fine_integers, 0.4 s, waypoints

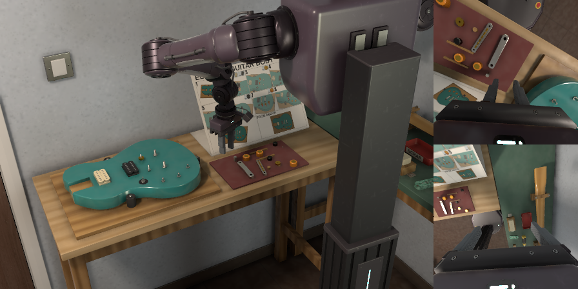R 378 -347 408, 0 0 -100, 0 -100 0, 110. L 420 162 95, 0 0 -100, -44 90 0, 32. Base. Camera -990 733 1045, 80 -30 -52, -37 -93 -3
37766,-34713,40783,-31403,2,36,11000,42004,16217,9452,-7155,30544,-2,3159,0,0,0

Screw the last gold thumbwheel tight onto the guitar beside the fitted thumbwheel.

37750,-34718,40811,-31410,0,9,11000,38858,6982,7187,-16805,26503,-4,3159,-6,1,-2
